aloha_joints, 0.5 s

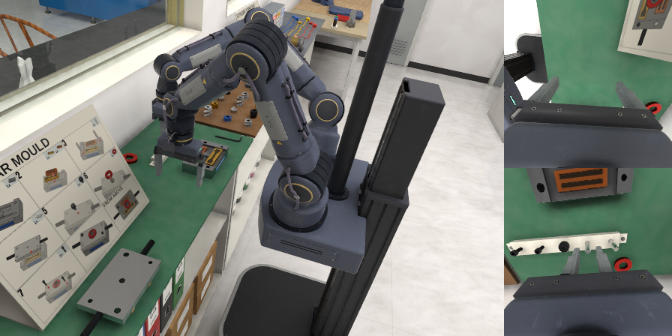R joints -7 54 28 77 -44 69 48, 533 -24 70, 0 0 -100, 0 100 0, 30. L joints -5 24 6 115 -30 49 -58, 401 172 71, 0 0 -100, 100 0 0, 110. Torso joints 509. Base. Camera 45 984 724, 16 -81 -56, -95 -27 13
[-0.082, 0.425, 0.105, 2.006, -0.526, 0.847, -1.011, 1.00, -0.114, 0.946, 0.481, 1.340, -0.760, 1.206, 0.829, 0.27, 0.509, 0.000, 0.000, 0.000]

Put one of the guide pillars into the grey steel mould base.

[-0.082, 0.425, 0.105, 2.006, -0.526, 0.847, -1.011, 1.00, -0.108, 0.968, 0.466, 1.352, -0.772, 1.169, 0.835, 0.01, 0.509, 0.000, 0.000, 0.000]
